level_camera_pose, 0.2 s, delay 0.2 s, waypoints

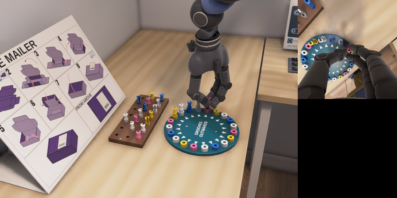R 146 484 756, 9 99 13, 91 -14 40, 0, tips 0 -9 176, 15 11 178, -15 5 176. Base. Camera 538, -3 53 85, 100 5 0
R537621439509599513591486540000t500500500i500500500m500500500 B500500500

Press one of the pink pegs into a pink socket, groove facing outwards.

R536622439508599514590487541000t500515493i500483492m500490495
